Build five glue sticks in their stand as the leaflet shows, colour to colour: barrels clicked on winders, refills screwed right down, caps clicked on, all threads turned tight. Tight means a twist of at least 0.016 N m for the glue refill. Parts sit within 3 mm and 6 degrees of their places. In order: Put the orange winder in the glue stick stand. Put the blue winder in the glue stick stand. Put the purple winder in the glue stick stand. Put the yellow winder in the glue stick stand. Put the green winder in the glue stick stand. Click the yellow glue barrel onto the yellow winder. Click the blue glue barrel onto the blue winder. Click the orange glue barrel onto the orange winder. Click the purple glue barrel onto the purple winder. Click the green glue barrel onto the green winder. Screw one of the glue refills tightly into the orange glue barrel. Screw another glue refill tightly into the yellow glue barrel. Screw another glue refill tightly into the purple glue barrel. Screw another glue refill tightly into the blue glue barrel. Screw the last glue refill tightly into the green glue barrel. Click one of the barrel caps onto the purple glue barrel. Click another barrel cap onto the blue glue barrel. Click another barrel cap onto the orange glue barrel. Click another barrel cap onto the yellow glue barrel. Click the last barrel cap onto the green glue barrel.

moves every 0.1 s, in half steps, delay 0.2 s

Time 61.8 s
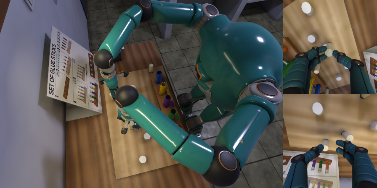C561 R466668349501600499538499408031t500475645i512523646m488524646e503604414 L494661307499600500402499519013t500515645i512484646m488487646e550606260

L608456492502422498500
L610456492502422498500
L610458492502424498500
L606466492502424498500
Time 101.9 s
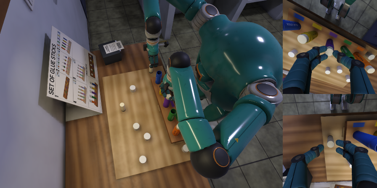C561 R514670398501600500524499403030t500476645i512523646m488524647e517600473 L534659338500600500552501415012t500516645i512485647m488488646e545608264

hold
L500502500t500489496i500511497m500508497
L500500500t500496499i500504499m500503499
Lt500501500i500499500m500499500
Lt500502500i500498500m500498500
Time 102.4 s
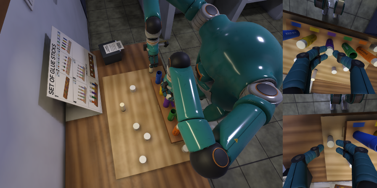C561 R514670398501600500524499403030t500476645i512523646m488524647e517600473 L534659338500600501543501409013t500516645i512485647m488487646e545608264

Lt500503500i500497500m500497500
L500500500500492500500t500504500i500496500m500496500
L500500500500452500500t500506500i500493499m500491500
L500500502500410500500t500504500i500495499m500493500e504482502
L500500502500392500500i500497500
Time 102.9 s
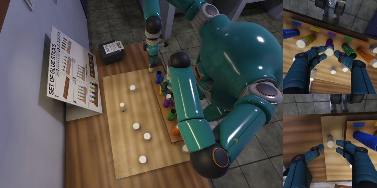C561 R514670398501600500524499403030t500476645i512523646m488524647e517600473 L534659338500600500549500413021t500520646i512481647m488484646e545608264

L502498502500390500500
L502498502500388500500e506474502
L500500500502388500500i500501500
L498500502502388500500
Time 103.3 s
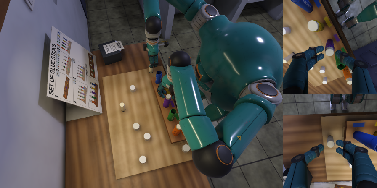C561 R514670398501600500524499403030t500476645i512523646m488524647e517600473 L534659338500600500597500475029t500523646i512477647m488478646e546605264

L500502502502388498500e506480504
L498498502500388500500
L498498500500388500500
L500500500502388500500e508482502
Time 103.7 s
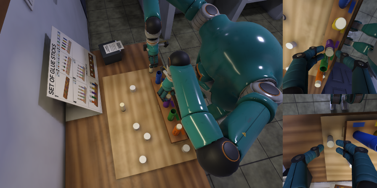C561 R514670398501600500524499403030t500476645i512523646m488524647e517600473 L534659338500600500576500565029t500523646i512477647m488477646e548598265

L498500500500388500500
L498498502500388500500e506476508
L498500502500388500500
L500500500502390500500
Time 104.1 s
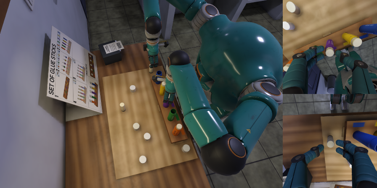C561 R514670398501600500524499403030t500476645i512523646m488524647e517600473 L533659338500600500512500599029t500523646i512477647m488477646e549595265

L500500498502396500500e510480502
L500500498500436500500
L500500500500476500500
hold
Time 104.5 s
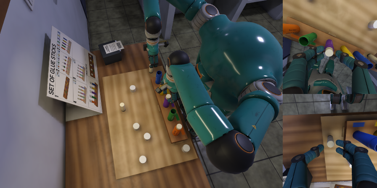C561 R514670398500600500524499403030t500476645i512523646m488524647e517600473 L533659338500600500439500579029t500523646i512477647m488477646e551591266

hold
L500500502500504500500t500496500i500505500m500504500
L502500504500506500500t500495500i500506500m500505500
Lt500495500i500506500
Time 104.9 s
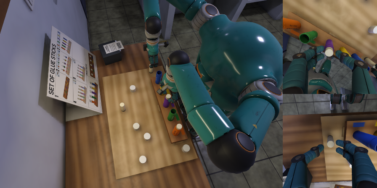C561 R514670398501600500524499403030t500476645i512523646m488524647e517600473 L533659339500600500436500577029t500523646i512477647m488477646e551590266

L500500500500502500500t500495500i500506500m500505500
L500500500t500495500i500506500m500505500
L500500500500508500500t500497500i500501499
L500502502498548500500t500501500i500501499m500505500
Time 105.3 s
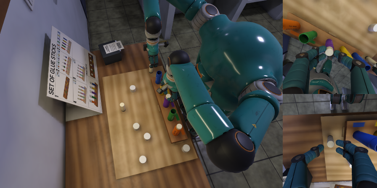C561 R514670398501600500524499403030t500476645i512523646m488524647e517600473 L533659339500600500438500578017t500518646i512484647m488484647e551590266

L500504502498590500500t500496498i500505498m500502499e492516496
L502504500500610500500t500490496i500510497m500505498
L502504498500614500500t500484494i500513496m500508497
L502504498500614500500t500483493i500513495m500510496e494520496
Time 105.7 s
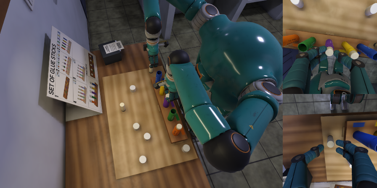C561 R514670398501600500524499403030t500476645i512523646m488524647e517600473 L533659339500600500479500598015t500518646i512484647m488486647e550592267

L502504500500614500500
L502504500498616502500t500485494i500514495m500511496
L500504498498614500500e494518496
L500504498500614500500
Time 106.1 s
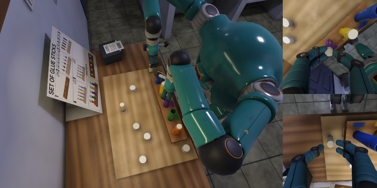C561 R514670398500600500524499403030t500476645i512523646m488524647e517600473 L534660339500600500561500579013t500515645i512485647m488486646e548597265

L500504498500614500500
L500506498498612500500e494520496
L500506498498614500500
L500506500500616500500
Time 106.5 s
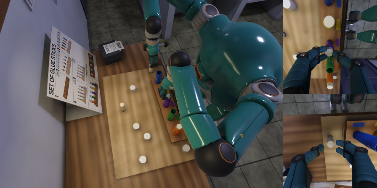C561 R514670398501600500524499403030t500476645i512523646m488524647e517600473 L534660339500600500600500495013t500515645i512485647m488486646e547603265

L500506498500616500500e496522496
L500506498498614500500
L498506498498606500500
L498506500500566500500
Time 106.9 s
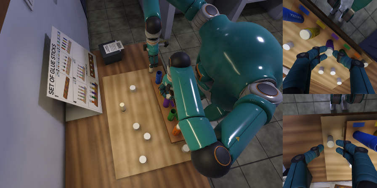C561 R514670398500600500524499403030t500476645i512523646m488524647e517600473 L534660338499600500561501421013t500515645i512485647m488486646e545607264

L500508500500524500500
hold
hold
R498510498t500503500i500497500m500496500 L500502500t500489496i500510497m500508497
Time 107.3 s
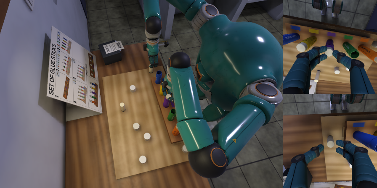C561 R514670398500600500524499403030t500476645i512523646m488524647e517600473 L534660338499600501535501406013t500515645i512485647m488486646e545609264

R498522498t500504500i500496500m500495500 L500498500t500496499i500504499m500503499
R498524500t500504500m500495500 Lt500501500i500499500m500499500
R500518500t500504500i500496500m500495500 Lt500502500i500498500m500498500
R500510500t500504500i500496500m500495500 Lt500503500i500497500m500497500
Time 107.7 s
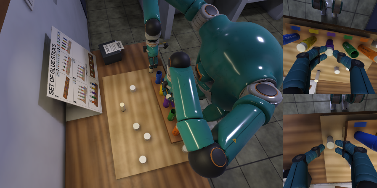C561 R514673398501600500524500403025t500478645i512521646m488520647e516601472 L534660338500600500535500406014t500516645i512484647m488485646e545609264

R500504500t500504500i500496500m500495500 Lt500504500i500496500m500496500
Rt500504500i500496500m500495500 Lt500507500i500493500m500492500
Rt500499500i500496500m500499500 Lt500505500m500494500
Rt500502499i500499499m500497499 Li500496500
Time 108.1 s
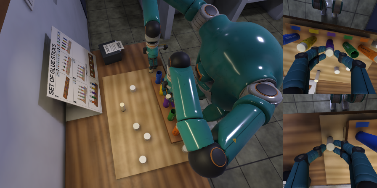C561 R514675398500600500524499403016t500482645i512517646m488515647e516602472 L534660338500600500535501406023t500521646i512480647m488481646e545609264

Rt500508497i500495498m500493497
R500496500500496500500t500514495i500492497m500490496 L500496500500496500500
R500474498500478502500t500511496i500494498m500493497e502498500 L498474500500478500500e504476502
R502446494500454502500i500493498m500492497e508474498 L492454500500454500500e508460506
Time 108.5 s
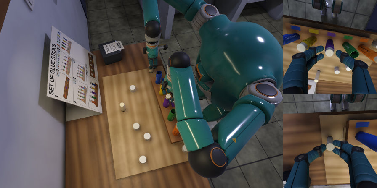C561 R514675398501600500524500403015t500483645i512516646m488514646e516602472 L534660338500600500535501406030t500524646i512476647m488477646e545609264

R505420484500428500500t500510496e506462488 L462454498500426500500e506464512
R511402470500408500500i500492497e499462474 L428470495500402500500e497476514
R518406451500398500500t500512496i500491497m500490497e486466453 L408502494502394498500e489494520
R523414435500396500500t500513495i500490496m500489496e477468433 L402528494502394500500
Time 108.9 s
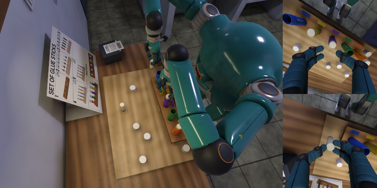C561 R516658394500600500569500428014t500484645i512516646m488514646e517596470 L525651338500600500578500438030t500524646i512476647m488477646e545602266

R527434425500396502500e473476419 L400542494500394502500
R529456425500400502500t500513494i500489496e475482415 L400542494500392502500
R522488445500420500500 L400542494500392502500
R513514467500442500500 L400542496500394502500
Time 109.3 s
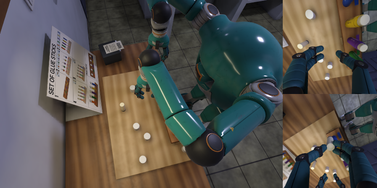C561 R520644381500600500599500488013t500484645i512515646m488514646e513591458 L506657337501600500600499504030t500524646i512476647m488477646e542603270

R504518488500468500500 L406544496500394502500
R500508498 L416540495500398502500
L438532497500416502500
L460524500500440502500
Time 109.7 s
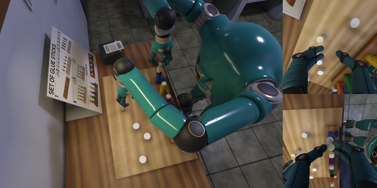C561 R523645374500600501597500525013t500485645i512515646m488514646e509592448 L483667336501600500559500581030t500524646i512476647m488477646e534609281

L480516501500468502500
L494506500500490502500
hold
hold
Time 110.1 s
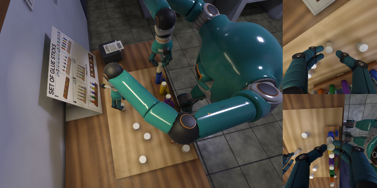C561 R523645374500600500597500524013t500485645i512515646m488514646e509592448 L478671336501600500534500594030t500524646i512476647m488477646e532611285

hold
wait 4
R504502500
R506502498
R504504498
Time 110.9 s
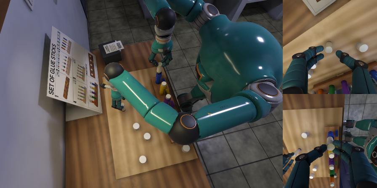C561 R523645374500600500597500524013t500485645i512515646m488514646e509592448 L478671336500600500534500594030t500524646i512476647m488477646e532611284

hold
R500506500
R500508500
hold
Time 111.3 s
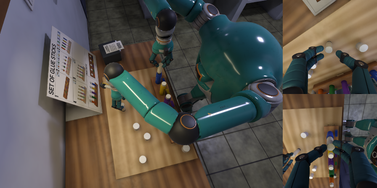C561 R524646374500600500597500524013t500485645i512515646m488514646e509592448 L478671336500600500534500594030t500524646i512476647m488477646e532611284

hold
hold
L500512498t500495500i500506499m500505500e500498500
L500524498
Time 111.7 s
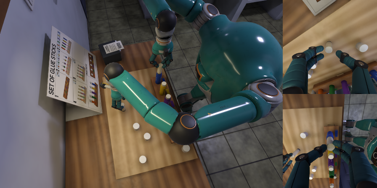C561 R524647374500600500597500524013t500485645i512515646m488514646e508593448 L478671336500600500534500594030t500524646i512476647m488477646e532611284

L500524498t500495500i500506500
L500520500t500495500i500505500m500505500
L500512500t500495500i500505500m500505500
Lt500495500i500505500m500505500
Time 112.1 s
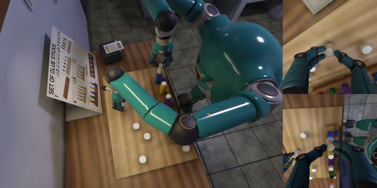C561 R524647374500600500597500524013t500485645i512515646m488514646e508593448 L478675336500600500534500594019t500519646i512482647m488482646e532612284

Lt500500499i500501500m500505500
Lt500496498i500503499m500502499
Lt500490496i500507497m500506497
Lt500485494i500510496m500508496
L502496500500496500500t500488496i500508497m500507497
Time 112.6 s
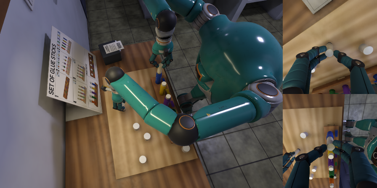C561 R524647374500600500597500524013t500485645i512515646m488514646e508593448 L478676336500600500534500594016t500518646i512484647m488485647e532613284

L510474498500476500500
L520450495500450500500i500509497
L546436488502424500500
L569436483502406500500t500488495i500510496m500509497
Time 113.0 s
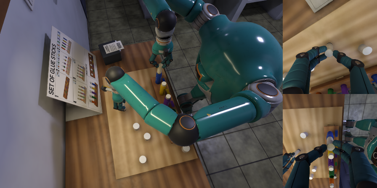C561 R524647374500600500597500524013t500485645i512515646m488514646e508593448 L479674336500600500526500596014t500515645i512484647m488485646e533611283

L583442479502396500500t500486494i500512495m500510496e546450446
L589450476502394498500m500511496e552448448
L595456476502394498500
L599458476502392498500
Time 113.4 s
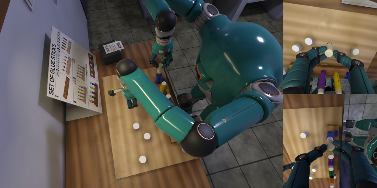C561 R524647374500600500597500524013t500485645i512515646m488514646e508593448 L492660332499600500462499592013t500515645i512484646m488485646e540601274

L601458474502388496500
L603458474502386496500e570456459
L603462474502386496500e576458461
L599470476502386498500e575470463
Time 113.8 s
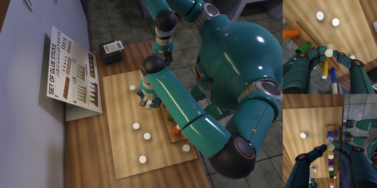C561 R524647374500600500597500524013t500485645i512515646m488514646e508593448 L513651326499600500406499535013t500515645i512485646m488485646e554592262

L583486479500396498500e563478471
L557506486500420496500
L530514493502450496500
L510510498502478498500
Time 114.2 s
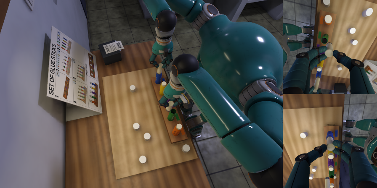C561 R524647374500600500597500524013t500485645i512515646m488514646e508593448 L534644321499600500411499454013t500515645i512485646m488485646e570585254

L502504500500494498500
L500500500
hold
hold
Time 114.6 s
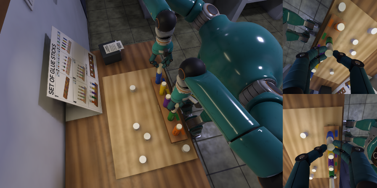C561 R524647374500600500597500524013t500485645i512515646m488514646e508593448 L538647320500600500424500435013t500515645i512485646m488485646e572585253

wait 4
L500502502
hold
L500504500
L500506500
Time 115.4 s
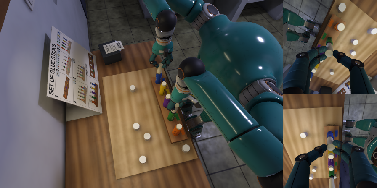C561 R524647374500600500597500524013t500485645i512515646m488514646e508593448 L538647320500600500424500435013t500515645i512485646m488485646e572585253

L500506500
L500506500
hold
hold
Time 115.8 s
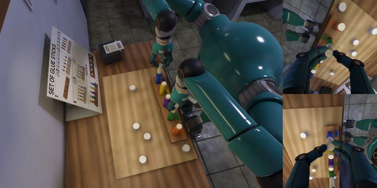C561 R524647374500600500597500524013t500485645i512515646m488514646e508593448 L538648320500600500424500435013t500515645i512485646m488485646e571585253

hold
R498516500502500496500 L500516500
R496532498 L500532500498500498500
R498542498502500496500 L498542500
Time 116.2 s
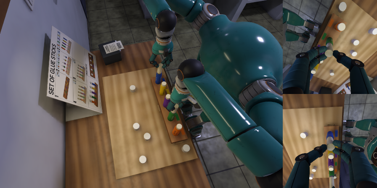C561 R524647374500600500597500524013t500485645i512515646m488514646e508593448 L538648320500600500424500435013t500515645i512485646m488485646e571585253

R500540500 L498542500
R500530500 L500530500
R500518500500508500500e500500502 L502518500500508500500
R500508502500548500500t500512495m500488495e506488506 L500508500500548500500e496504500
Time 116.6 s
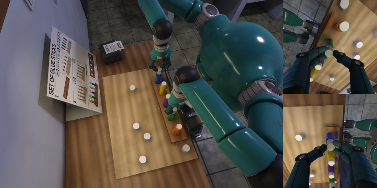C561 R523656374503600502597497524013t500485645i512515646m488514646e506598447 L537657320502600499424501435013t500515645i512485646m488485646e568588253

R500504502500592500500e508484508 L500504500500592500500e496506500
R500504502500612500500 L500504500500612500500
R500504502500616498500e510482510 L500504502500616502500
R500504502500616498500 L500504500498616502500
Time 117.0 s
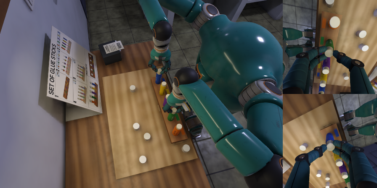C561 R523658374503600500597497477013t500485645i512515646m488514646e507596448 L538658320501600499403501476013t500515645i512485646m488485646e568590253

R500504502502618498500e510478506 L500504500498618500500e494512498
R500504500502618498500 L500504500498616500500
R500504500500618498500e512476504 L500504500500616500500
R502504502500616500500 L500504500500616500500
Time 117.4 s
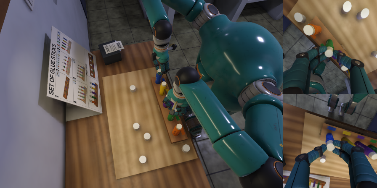C561 R523658374502600498534497406013t500485645i512515646m488514646e510590450 L538659320499600499426501568013t500515645i512485646m488485646e566593252

R502504502500616498500 L502504500498616500500e498510496
R502504500500616498500 L502504500498616500500
R502504500502618498500e514472491 L500504498500618500500
R502504498502618498500 L500504498500616500500
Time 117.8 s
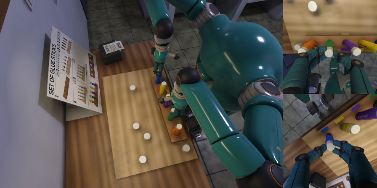C561 R523658375499600497449497414013t500484645i512515646m488514646e512586450 L538659321499600499505501600013t500515645i512485646m488486646e565596251

R502504498500618500500 L502504498500616502500e502514494
R500504498500616500500 L500504498500616500500
R500504500502618498500e515470483 L500504498498618500500e498512496
R500504498502618498500 L500504498498616500500
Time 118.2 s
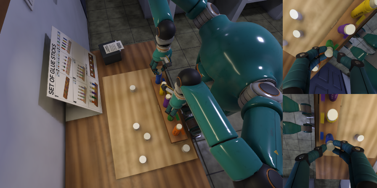C561 R524658374497600498403497474013t500484645i512515646m488514646e515581448 L538659320498600501572501569013t500515645i512485646m488485646e565599250

R500504498502616500500 L500504498500616500500
R500504498500616500500e517472483 L498504498500618500500e498514496
R500504498500610500500 L500504498500618500500
R500504500500570498500 L500504498498616500500
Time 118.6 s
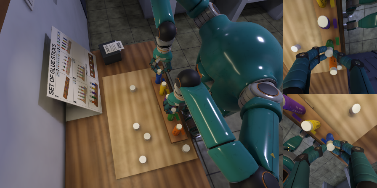C561 R524658374497600501426497567013t500484645i512515646m488514646e519573444 L538659320500600502598501478013t500515645i512485646m488485646e565602249

R500504500500524498500 L498504500500608500500e494514498
L498504500500568500500
L500504500500524500500
hold
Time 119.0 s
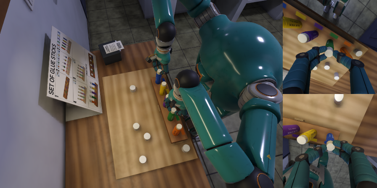C561 R524658374498600501450498587013t500484645i512515646m488513646e520571443 L538659320501600502561501420013t500515645i512485646m488485646e564605249

hold
R500502500t500510496i500492497m500492497 L500502500t500490496i500509497m500508497
Rt500503499i500497499m500497499 Lt500496499i500503499m500503499
Rt500499500i500501500m500501500 Lt500501500i500499500m500499500
R500502500t500498500i500502500m500502500 Lt500502500i500498500m500498500
Rt500497500i500503500m500503500 Lt500503500i500497500m500497500
R500500500500490500500t500496500i500504500m500504500 L500500500500492500500t500504500i500496500m500496500
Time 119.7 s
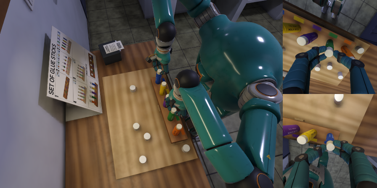C561 R524658374498600502450498587016t500482645i512517646m488515646e520571443 L538659320501600501557501418016t500517645i512483646m488484646e564605249

R500498500500450500500t500495500i500506500m500507500 L500498500500452500500t500506500i500495500m500494500
R500498502500408500500i500504500e475538517 L500496500500408500500e504484502
R498498502498388500500 L500496502500388500500t500503500
R498498502498384498500 L500496502500384500500
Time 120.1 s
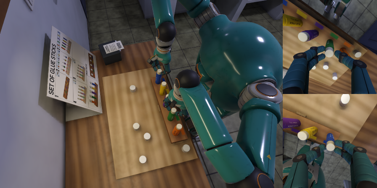C561 R524658374498600501430497571025t500478645i512521646m488520646e519573443 L538659320500600501575501434025t500522645i512479646m488480646e564605249

R500496502500384498500 L500498500500384500500e506482502
R500496500500384500500e488522506 L500496500500382500500
R498496500500384500500 L500496502500384498500
R498498500500384500500 L500496502500384498500
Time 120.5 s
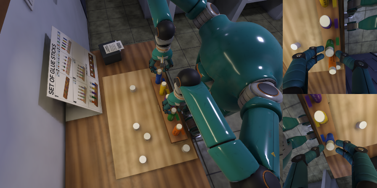C561 R524657374499600500400499492028t500477645i512522646m488523646e514581447 L538659320499600500599501515029t500523645i512478646m488478646e565601249

R498500502500384500500e488522502 L498498502500384498500e504484504
R500500502500384500500 L498500502502382500500
R500500500500384502500 L500500500500382500500
R498500500500384502500e490520500 L498500498500384500500e504486504
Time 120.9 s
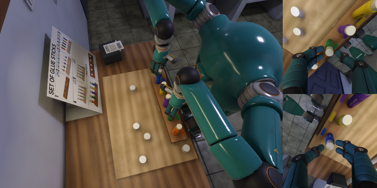C561 R524657375500600500452500412028t500477645i512522646m488523646e511588448 L538658321500600500541500591029t500523645i512478646m488477646e565597251

R498500500500382500500 L496500500500384500500
R498500500500384500500 L498500500502384500500
R498502500500384500500e492520498 L500500500502384500500e508486502
R498500498500386502500 L500500498500384500500
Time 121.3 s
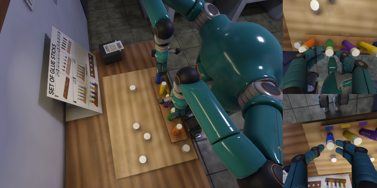C561 R523657375500600500527500404028t500477645i512522646m488523646e509591449 L538658320500600500466500594029t500523645i512478646m488477646e566595251

R500500498498384502500 L500500498500384498500e506484504
R500500498500384500500 L498500498502384498500
R500500498500384500500e492518498 L498500500502384500500
R498500498500384500500 L500500498500384500500
